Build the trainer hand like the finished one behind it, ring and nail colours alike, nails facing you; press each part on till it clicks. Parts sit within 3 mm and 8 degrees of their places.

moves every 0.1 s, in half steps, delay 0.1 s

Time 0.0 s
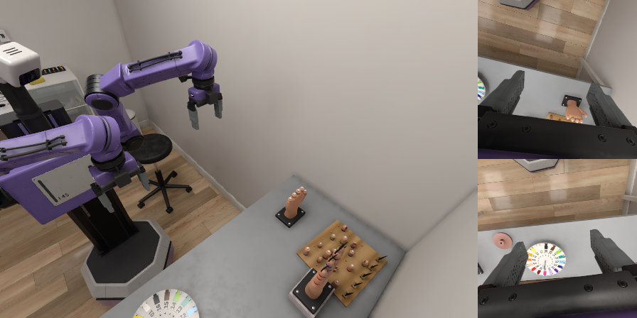C542 R423626349500600500571500571094e342592340 L472608419500600500571500571094e392579416

hold
R500496500 L500496500
R500488500e500488500 L500488500e500488500
R500476500e500476500 L500476500e500476500
R500462500e500460498 L500460500e498460498
R498448500e500450500 L498448500e500450500
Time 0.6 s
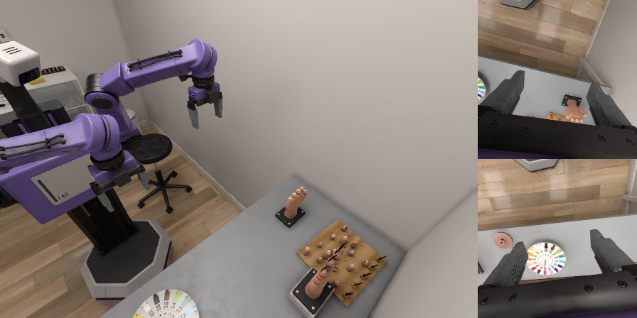C542 R423624349500600500571500571094e342591340 L472606419500600500571500571094e392577416

R498434500e503444505 L498434500e503442505
R500432500e503442507 L498432500e503440507
R500432502e503442507 L500432500e503440507
R500440502e502442502 L500442500e502442502
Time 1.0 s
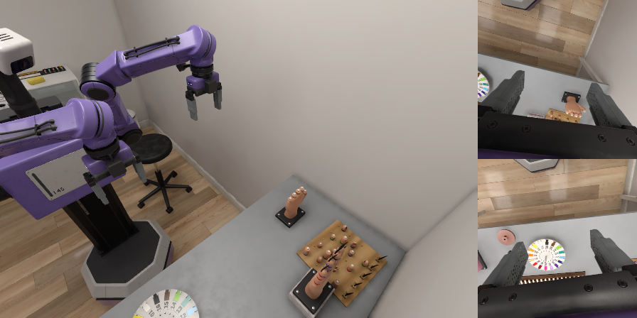C542 R423615348500600500571500571094e342583341 L472597419500600500571500571094e392569416

R500442500e500444500 L500444500e500444500
R500444498e500444500 L500444500e500444500
R500444498e500444498 L500444500e500444500
R500444500e500442500 L500442500e500442500
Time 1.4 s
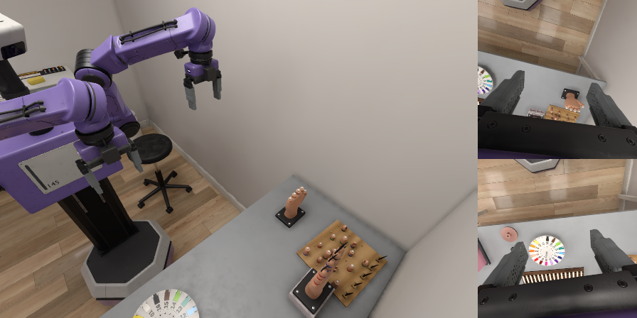C542 R423606349500600500571500571094e342574341 L472588419500600500571500571094e393560417

R500442500e500442500 L500442500e500442500
R500442500e500442500 L500442500e500442500
R500442500e500442500 L500442500e500442500
R500444500e498442498 L500444500e500442498
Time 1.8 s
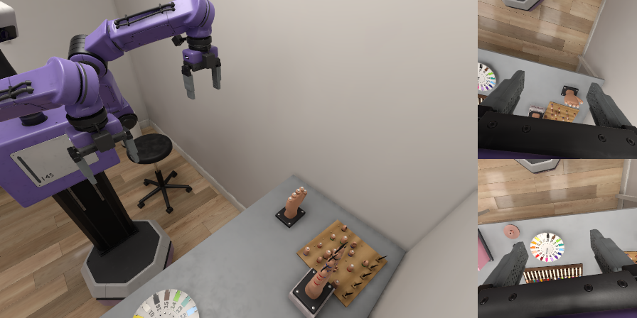C542 R423597349500600500571500571094e342565341 L472579419500600500571500571094e393551417

R500444500e498440498 L500442500e498442498
R500442500e498440498 L500442500e498440498
R500440500e500440500 L498440500e500440500
R498440500e500440500 L498440500e500440500
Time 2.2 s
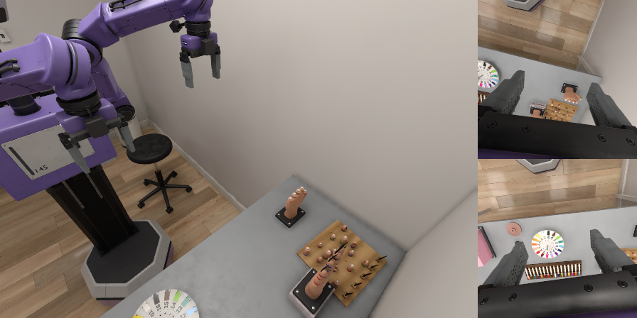C542 R423588349500600500571500571094e342556341 L472570419500600500571500571094e393542417

R498446500e498442498 L498446500e498442498
R498456500e497444493 L500456500e497448493
R500470500e497460493 L500472500e497462493
hold
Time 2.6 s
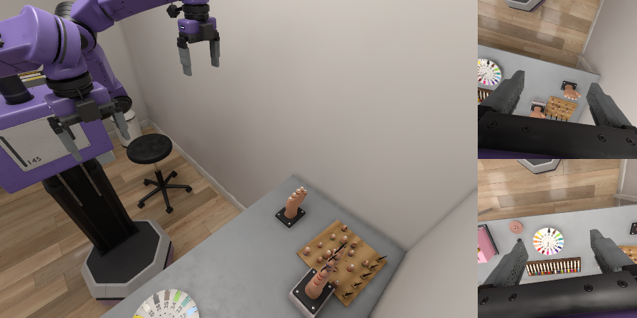C542 R423579349500600500571500571094e342546341 L472561419500600500571500571094e392533416

hold
hold
hold
hold
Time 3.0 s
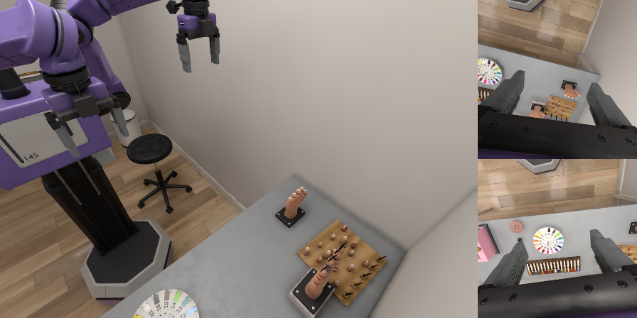C542 R423577349500600500571500571094e342544340 L472560419500600500571500571094e392530416

L494496519
L489494539
L480492569
L473492592
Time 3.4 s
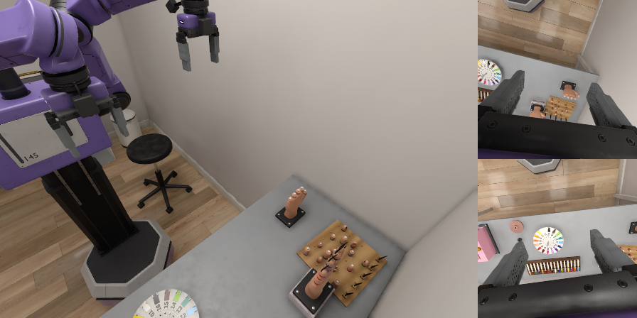C542 R423577348500600500571500571094e342544340 L471559422500600500571500571094e392530416

L463494617e476488523
L456496631e475488527
L451500634e480492516
L451502626e492498500
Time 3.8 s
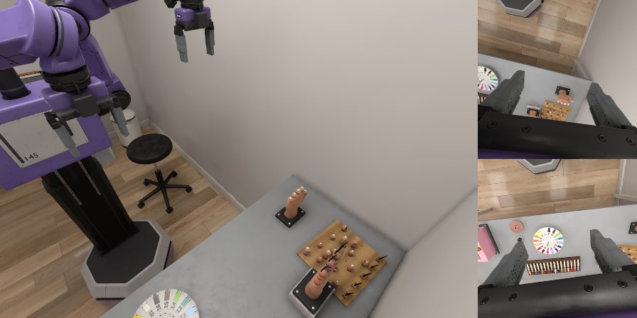C542 R423577349500600500571500571094e342544340 L466558440500600500571500571094e388528420

L455506609e504506484
L462506588e511508480
L473504555e510508484
L485502529
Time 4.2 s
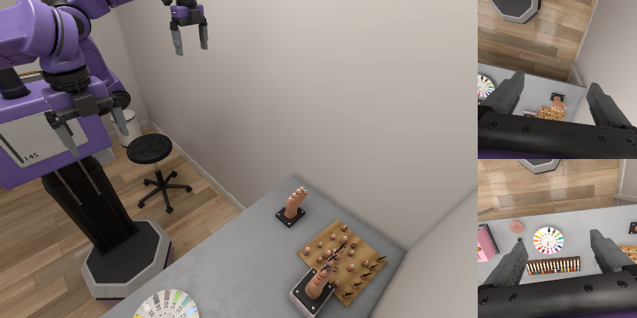C542 R423577349500600500571500571094e342544340 L459559457500600499571500571094e388528420

hold
hold
hold
hold
B502500502
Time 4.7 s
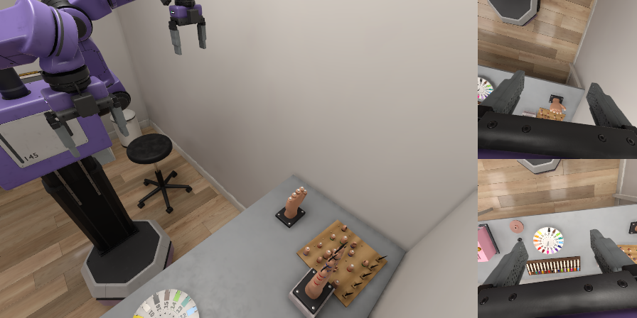C542 R423577349500600500571500571094e342544340 L458559459500600500571500571094e388528419

B507500508
B516500518
B525501529
R507504497 L507502497 B534501539
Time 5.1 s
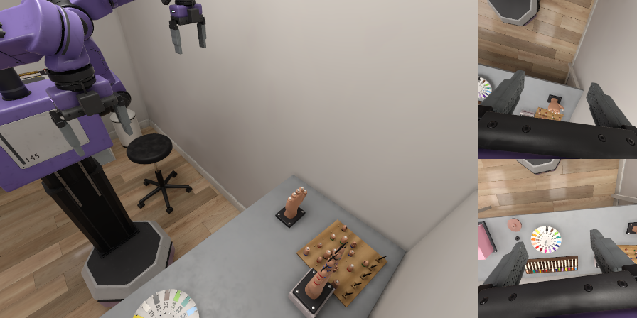C542 R426577349501600500569500573094e345544339 L458559461500600500569500573094e390528418

R509504498 B541502548
B549502555
B556503564
L502500502 B562504570
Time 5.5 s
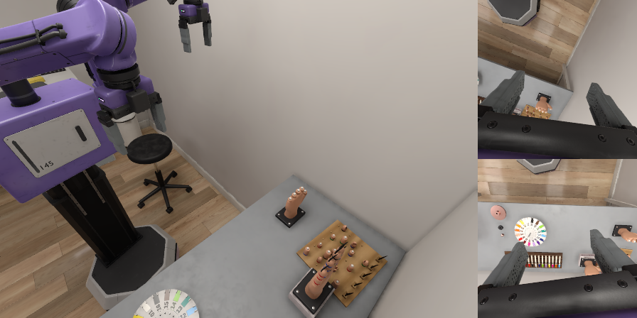C542 R448577352500600500558500581094e366544332 L464559467500600500558500581094e401528416

R504502501 B567505578
L503502503 B571505581
B574506583
B576506587
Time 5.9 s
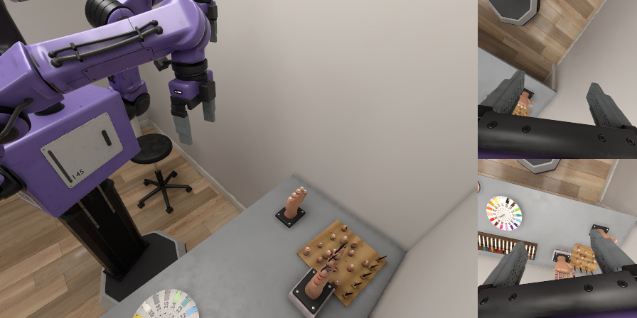C542 R479577363500600500539500592094e403544325 L471559479500600500539500592094e419528415

B578507589
B578507588
B577507587
B575506583
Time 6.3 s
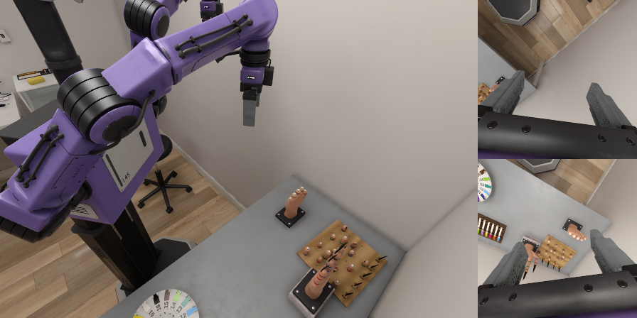C542 R512577384500600500515500599094e446544328 L475559494500600500515500599094e440528419

B572506580
B568505576
B563505572
L496500501 B557504564
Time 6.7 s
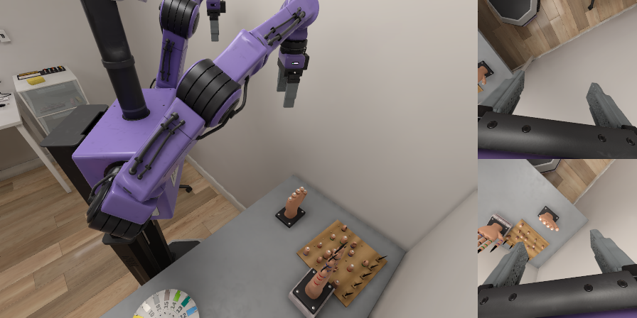C542 R537578408500600500493500600094e485544340 L476559507500600500493500600094e459528427

B551504558
R496498499 B544503548
L497498497 B536502539
B527502528
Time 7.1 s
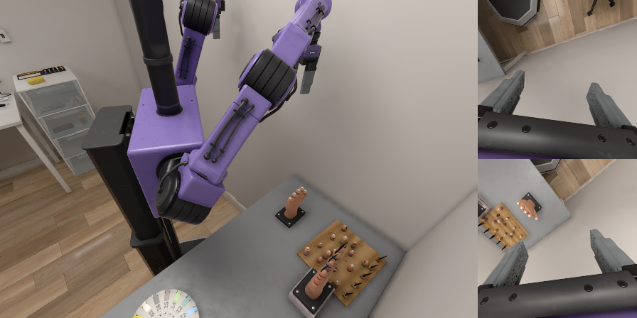C542 R550578429500600500477500597094e512544355 L474560517500600500477500597094e471528436

B519501519
R495496495 L497498495 B510501510
hold
hold
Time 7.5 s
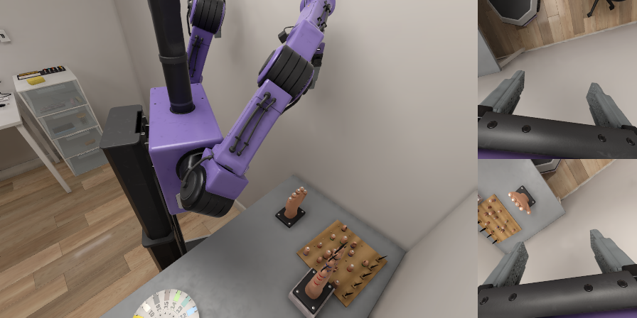C542 R554578436500600500473500596094e522544361 L475560520500600500473500596094e476528440

R497498495 L497498497
hold
hold
hold
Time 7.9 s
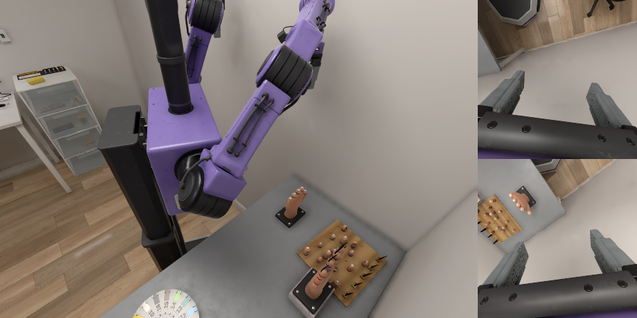C542 R554577435500600500473500596094e522544360 L474559520500600500473500596094e476528439

hold
hold
B500500500
R503502497500502500500
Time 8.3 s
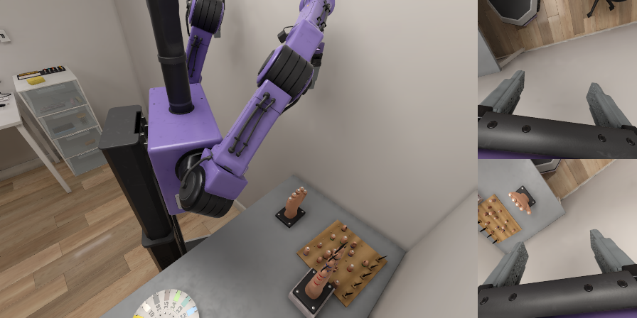C542 R554577435500600500473500596094e522544361 L474559520500600500473500596094e476528440

R522508485499508496500
R552518463496518491500e508492473
R588534428493532484500e515484450
R622552388492546480500e519478426
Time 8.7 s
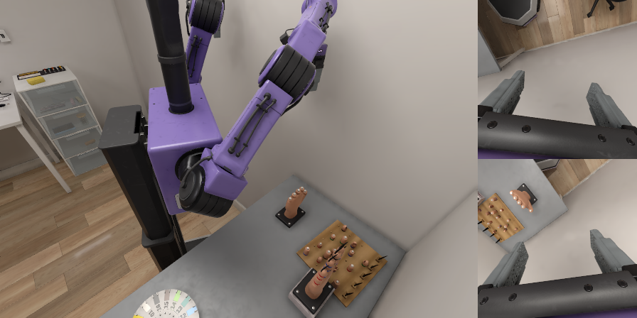C542 R558579433503600499478501597094e523543359 L474559520500600500473500596094e476528440

R646574347493560478500e522476403
R654596310496570481500e523478382
R643620278499578485500e520484367
R616642260504582493500e514490358
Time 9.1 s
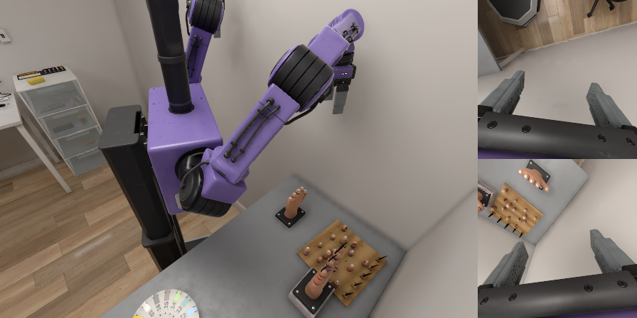C542 R580590410513599493509506599094e526540346 L474559520500600500473500596094e476528440

R576660257508584500500e508498356
R533668274511580507500e501506363
R494666304514574511500e498514374
R466650343515564514500e494518392
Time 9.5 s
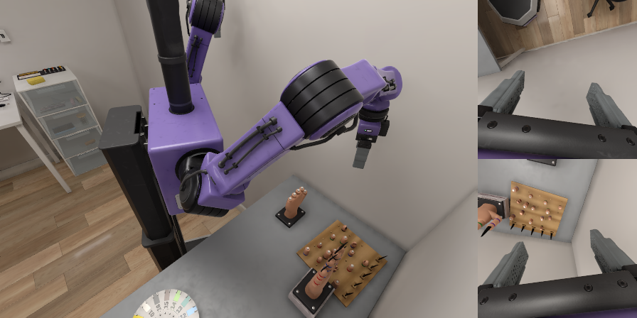C542 R592615373509599493551502586094e528539324 L474559520500600500473500596094e476528440

R454622385515552514500e493516414
R457588427512538511500e493514439
R470550460506522508500e495508466
hold
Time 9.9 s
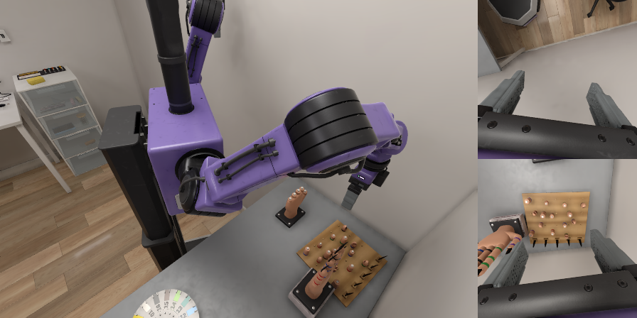C542 R586634354501600499573500568094e527542308 L474559520500600500473500596094e476528440

hold
R498502500
R500500500500500500500
hold
R502500498500504500460
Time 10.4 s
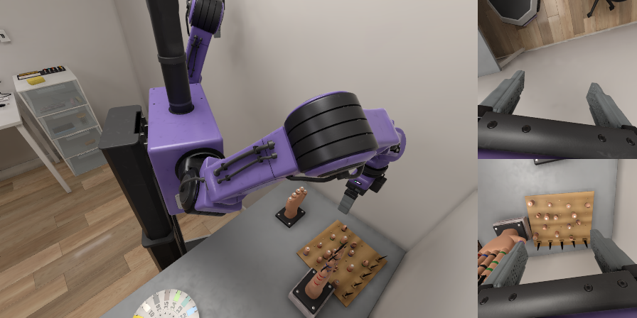C542 R585636353500600500575500566094e527542306 L474559520500600500473500596094e476528440

R509496496498514498460
R521494488495530497460
R543504475491548494466
R567520460487566493500
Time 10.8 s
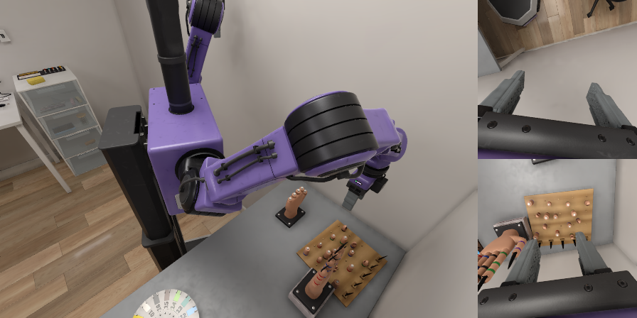C542 R586635352501600499579500562053e527542307 L474559520500600500473500596094e476528440

R587546444483580492500e547526556
R594570431481590494500e561542563
R585590423479596495500e567556565
R564604416478602497500e569570557
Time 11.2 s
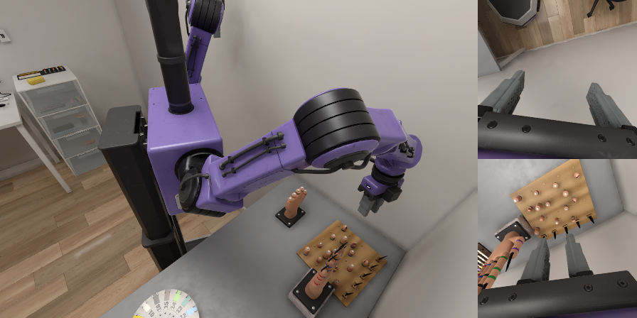C542 R597640345502600491596501527027e533545314 L474559520500600500473500596094e476528440

R532614415475604501500
R497620415477604503500
R460620423478600505500
R434618430480596508500
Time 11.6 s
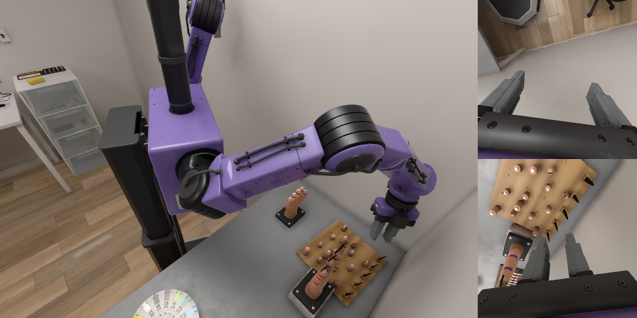C542 R605657332493598480596501472027e543556322 L474559520500600500473500596094e476529440

R411612439481592510500e525546499
R401606447485586511500e520542492
R403594457487578511500
R413580468491568512500
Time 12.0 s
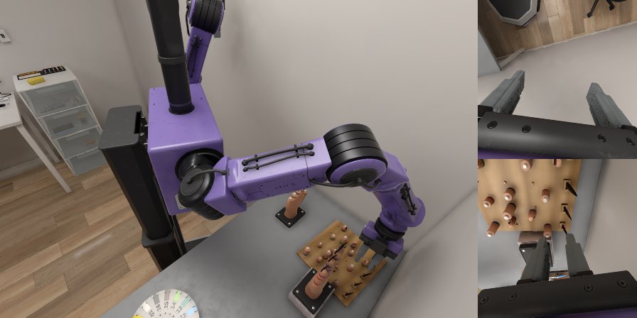C542 R593676322476595478570501429027e548565322 L474559520500600500473500596094e476528440

R435562479493558511500
R456548486494546509500
R477528493
R490514498
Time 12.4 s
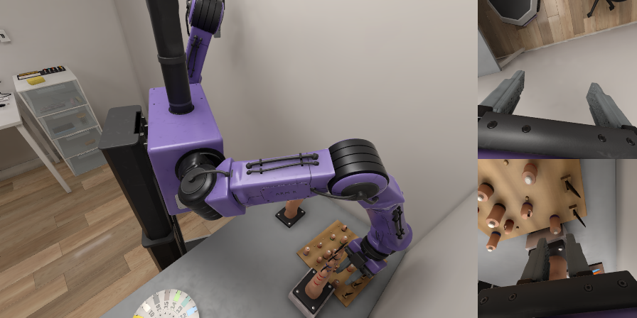C542 R582687318464592484542500409027e550571319 L474559520500600500473500596094e476528440

hold
R498500502500502500500
hold
hold
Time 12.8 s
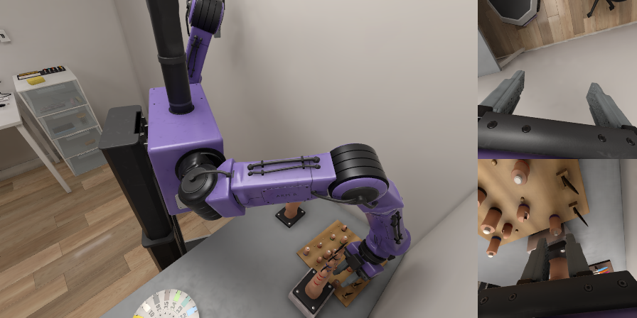C542 R580689317462591485536500407027e550572319 L474559520500600500473500596094e476528440

R500504498
R500522500
R498542500
R498556502
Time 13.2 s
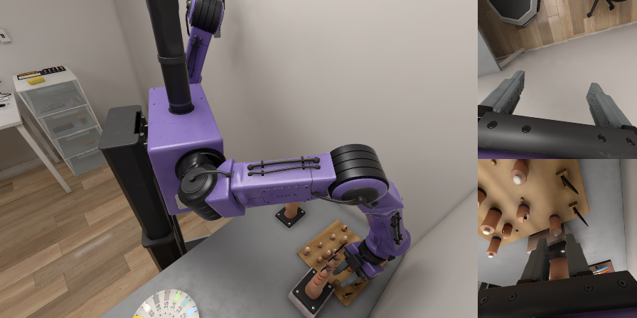C542 R580689317462591485536500407027e550573319 L474559520500600500473500596094e476528440

R498556500e513544507
R500544500e510536509
R500530500
R500516500
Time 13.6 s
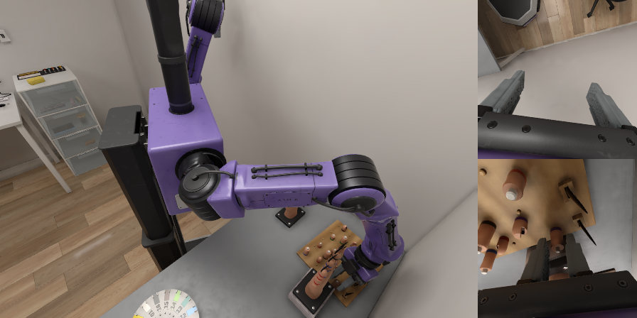C542 R580698317462591485536500407027e552579320 L474559520500600500473500596094e476528440

hold
hold
R500500500502500500473
hold
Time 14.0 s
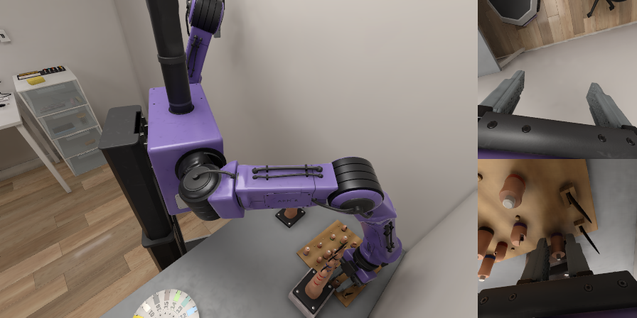C542 R580700317462591485536500407027e553581320 L474559520500600500473500596094e476528440

hold
hold
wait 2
R499482504
R500462510
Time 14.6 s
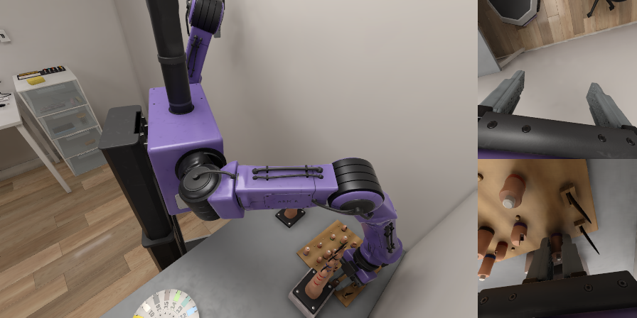C542 R580700317462591486536501407018e553581320 L474559520500600500473500596094e476528440

R501436531500504500500
R500422553500506500500
R495412585500510500500e481436518
R490408606500510500500e480436526
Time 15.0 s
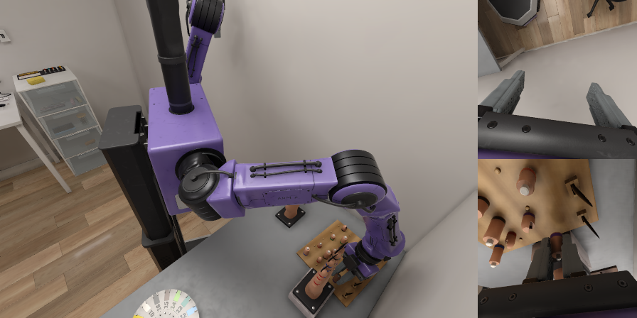C542 R580692321462592487534501406018e551575320 L474559520500600500473500596094e476528440

R486410624500512502500
R482414633500512502500
R481422639500512502500
R478428643500512500500e484466544
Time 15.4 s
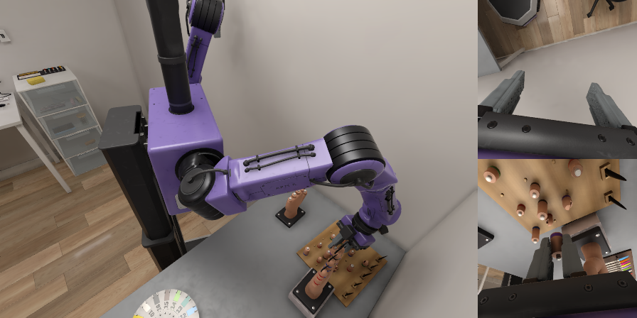C542 R579678339461591489529500404018e548565325 L474559520500600500473500596094e476528440

R477436647500514500500
R476442648500514500500
R476448650500514500500e493496548
R475456652500514500500e497506551
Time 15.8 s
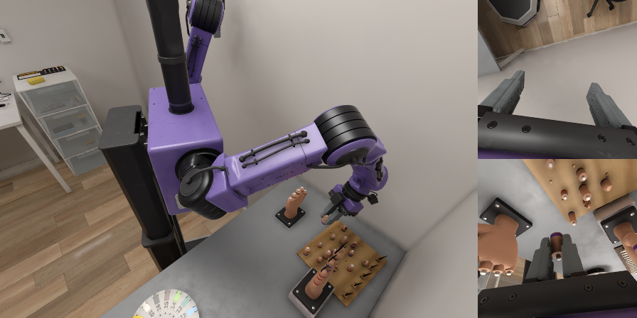C542 R575668361461591491522500402018e545560333 L474559520500600500473500596094e476528440

R475468652502514500500e498514561
R478482649502514500500e499524567
R482502631502514500500e507538559
R489518610502512500500e512550548
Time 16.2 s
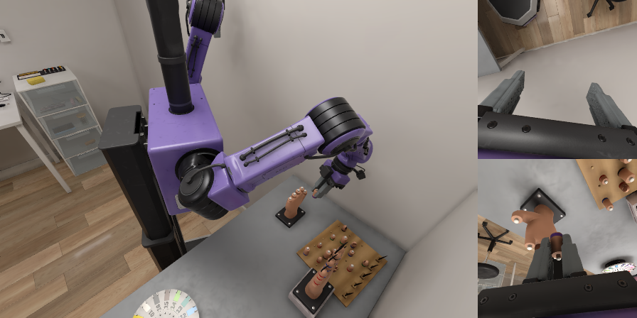C542 R571662385460591493515499401018e545561342 L474559520500600500473500596094e476528440

R494530572
R498534543502506500500
R500526516
R501516506
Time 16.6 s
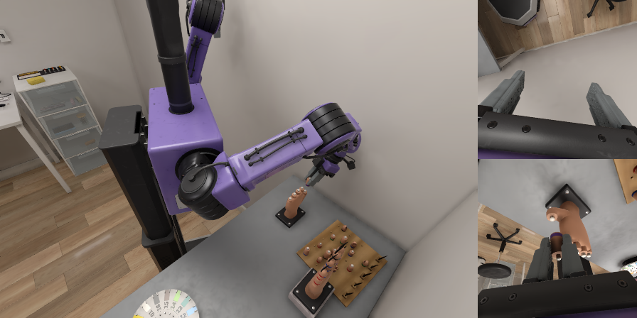C542 R570665400459591496510500400018e546568349 L474559520500600500473500596094e476528440

hold
hold
hold
hold
R498516498500494500500
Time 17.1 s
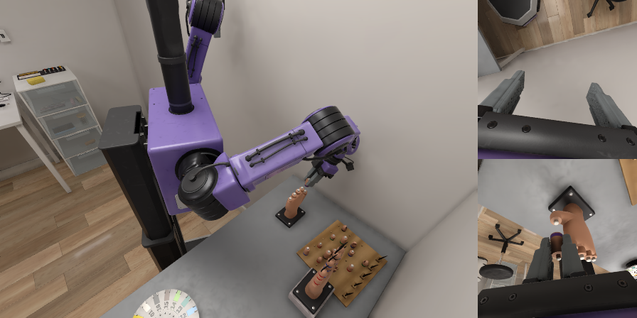C542 R570667400459591497509500400018e547570350 L474559520500600500473500596094e476528440

R498530498500488500500
R497540497500488500500
R498536498
R500530500
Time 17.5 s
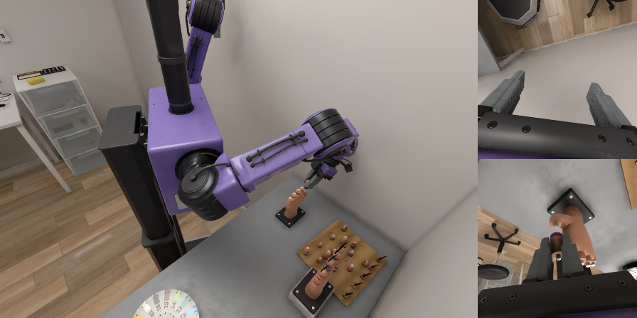C542 R570670400459591495513500401018e547572351 L474559520500600500473500596094e476528440

R500524500
R500520500
R498516498
R500512500
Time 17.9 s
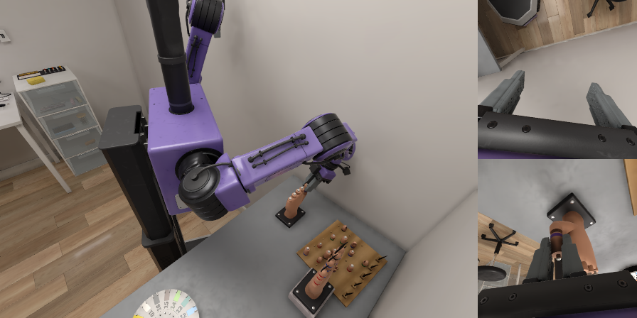C542 R570675400460591494514500401018e548575351 L474559520500600500473500596094e476528440

R500506500
hold
hold
hold
